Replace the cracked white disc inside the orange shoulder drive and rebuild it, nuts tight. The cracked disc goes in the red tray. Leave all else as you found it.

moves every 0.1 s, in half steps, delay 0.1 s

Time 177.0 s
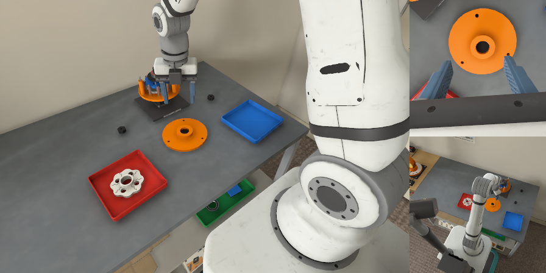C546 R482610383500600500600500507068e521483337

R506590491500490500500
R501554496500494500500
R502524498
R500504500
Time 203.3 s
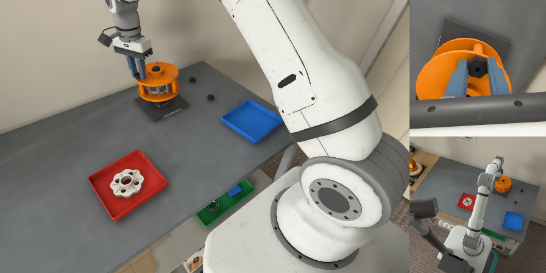C546 R445601414500600501421499562025e503503352

R500500500500624500500
R500500500500624500500
R500500500500626500500
R500500500500626500500
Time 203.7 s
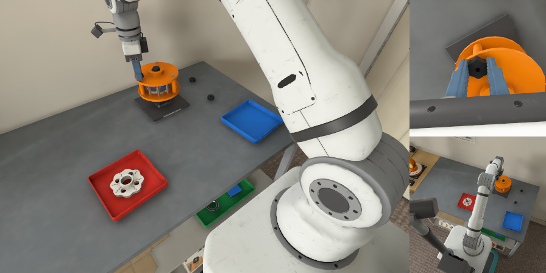C546 R445601414500600501496499600023e503503352

R500500498500626500500
R500500498500624500500
R500500498500624500500
R500500498500624500500
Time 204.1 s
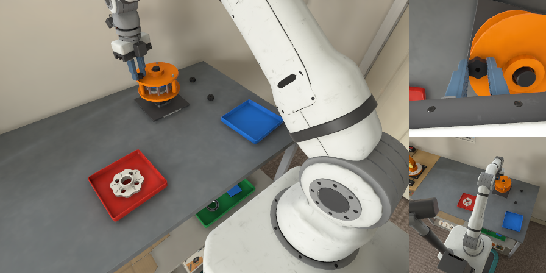C546 R445601414500600501565500576023e503503352

R500500498500626500500
R500500498500626500500
R498500498500624500500
R498500498500624500500
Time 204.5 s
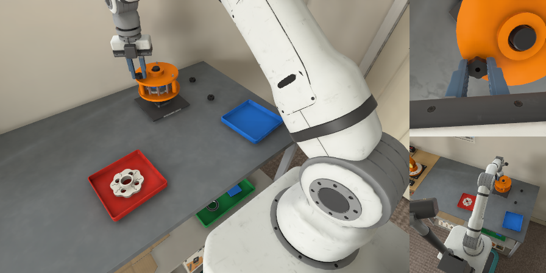C546 R445601414500600500599500489023e503504352

R498500498500624500500
R498500498500626500500
R498500498500626500500
R498500498500624500500
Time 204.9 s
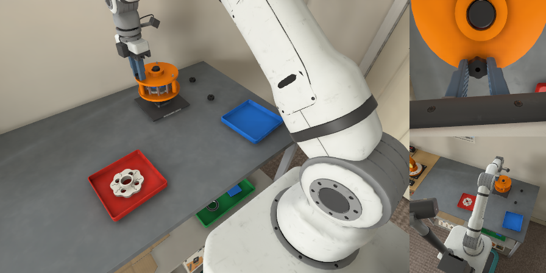C546 R445601414500600500556500417023e503504352

R498500498500624500500
R497500497500624500500
R496500499500626500500
R498500500500616500510
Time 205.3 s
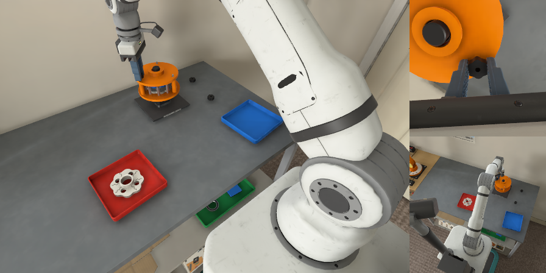C546 R445601414500600500474500403023e503504352

R498500500500570500509
R498500500500512500500
R498500500500446500500
R500500500500402500500
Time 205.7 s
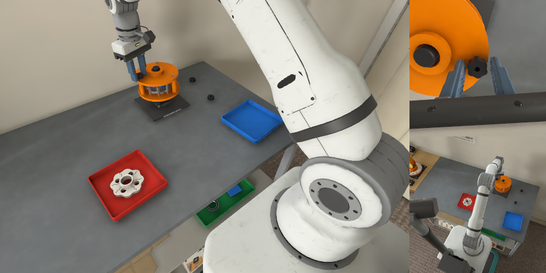C546 R445601414500600500458500409032e503504352

R500498500500380500500
R500500500500376500500
R500498500500374500500
R500500500500374500500
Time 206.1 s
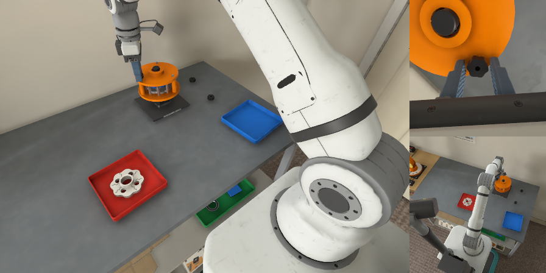C546 R445601414500600501530500405032e503504352

R500500500500376500500
R500500498498376500500
R500498498498376500500
R500498500500374500500
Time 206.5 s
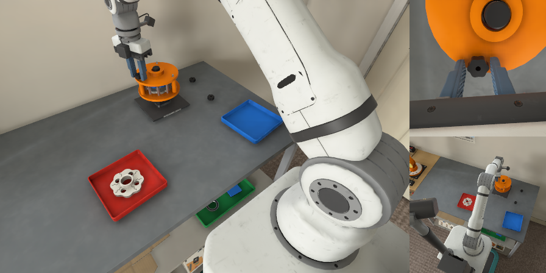C546 R445601414500600500596500471032e503504352

R502500500500374500500
R502500500500376500500
R500500500500376500500
R500500500500376500500
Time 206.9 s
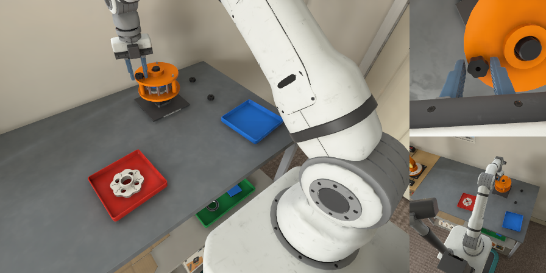C546 R445601414500600501590500544032e503503352

R500500498500376500500
R500500500500376500500
R500498500500374500500
R500498500500374500500
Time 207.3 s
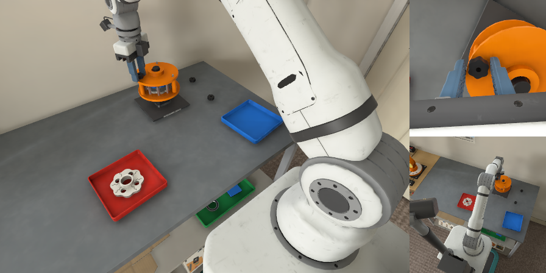C546 R445601414500600500525500597032e503503352

R500500500500376500500
R500500500500376500500
R500500500500376500500
R500498500500374500500
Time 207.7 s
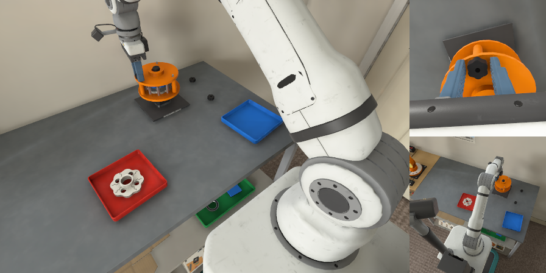C546 R445601414500600500434500575032e503504352

R500498500500374500500
R500500500502384500500
R500500500502424500500
R502500498500468500500
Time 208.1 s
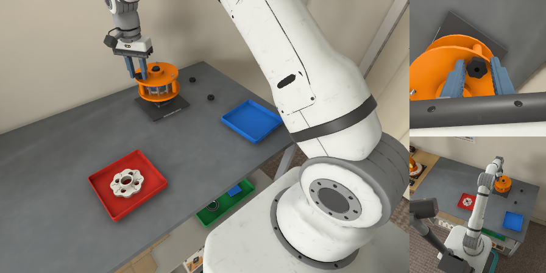C546 R445601414500600501401500511032e503503352

hold
R500500500500500500500
hold
R500498500500504500468
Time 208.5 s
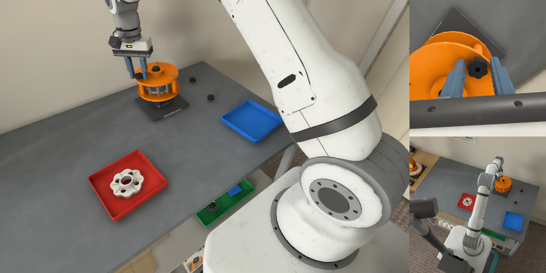C546 R445601414500600500400500508032e503504352

R500498500500512500500
R500500500500538500500
R500500500500576500500
R500500500500606500500
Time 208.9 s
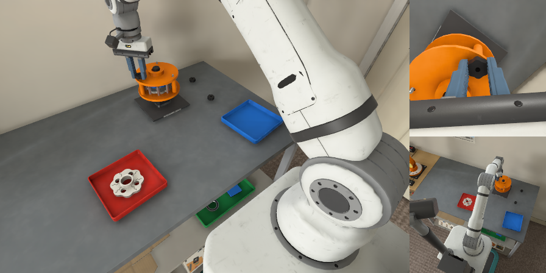C546 R445601414500600500406500533023e503504352

R500500500500618500500
R500500500500618500500
R500500500500618500500
R500500500500618500500
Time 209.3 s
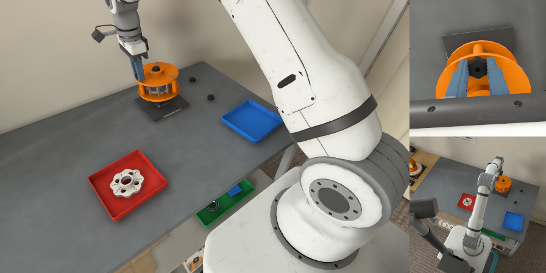C546 R445601414500600500459500591023e503504352

R500500500500618500500
R500500500500618500500
R500500498500618500500
R500500498500618500500
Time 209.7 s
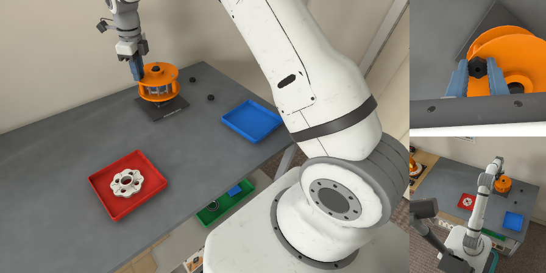C546 R445601414500600500538500592023e503504352

R500500498500618500500
R500500498500608500500
R500500498500588500500
R500500498500572500500
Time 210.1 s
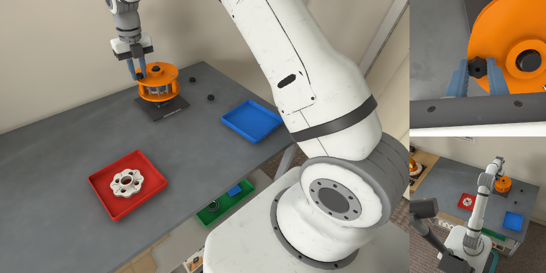C546 R445601414500600500587500549023e503503352

R498500498500566500500
R498500498500566500500
R498500498500566500500
R498500498500566500500
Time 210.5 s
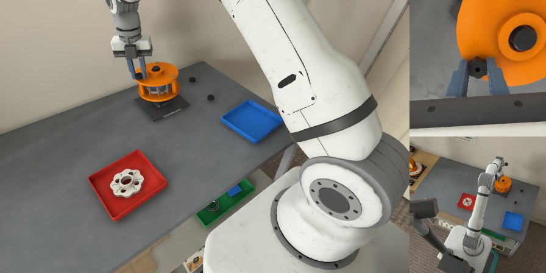C546 R445601414500600500600500500023e503503352

R498500498500568500500
R498500498500560500500
R498500498500544500500
R498500498500530500500
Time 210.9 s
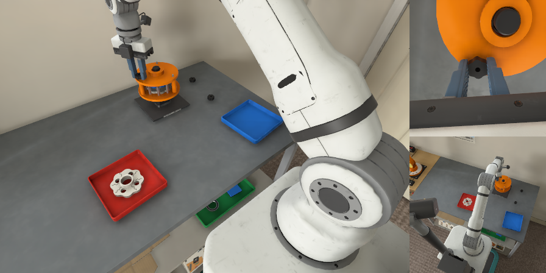C546 R445601414500600501594500465023e503503352

R500500500500494500500
hold
hold
hold
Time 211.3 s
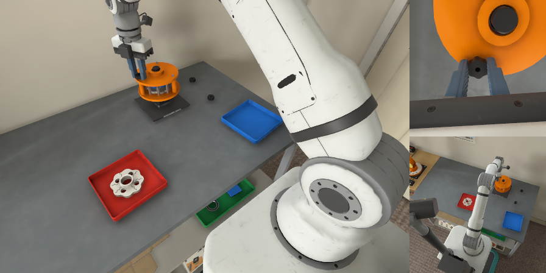C546 R445601414500600501593500464023e503503352

hold
R500500500500496500513
hold
hold
hold
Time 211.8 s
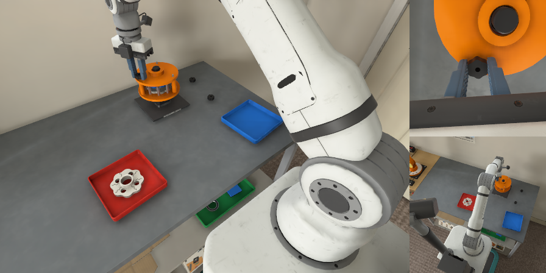C546 R445601414500600500594500465029e503504352

hold
hold
R500492500
R500472500
R502454500
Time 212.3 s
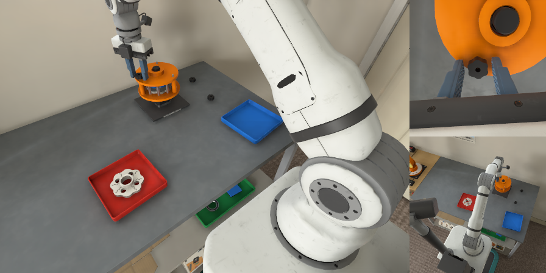C546 R445601414500600500594500466036e503503352

R508448502500496500500
R525458505500488500500
R554474514500472500500
R587488523500456500500
